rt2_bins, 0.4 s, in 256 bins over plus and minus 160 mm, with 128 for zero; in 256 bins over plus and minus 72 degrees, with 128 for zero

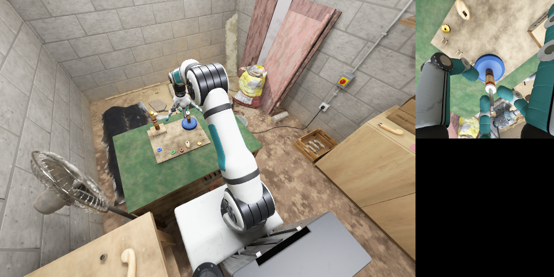R 706 -6 201, -1 -1 -100, 99 -17 0, 40, tips 0 -28 132, 112 -37 129, 17 22 132, -16 23 132, -113 -36 129. Base. Camera 9 156 895, 53 -25 -81, -42 -91 0

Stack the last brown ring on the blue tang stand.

0 77 162 83 128 128 137 190 128 128 128 128 128 128 128 128 128 128 128 128 128 128 128 128 128 128
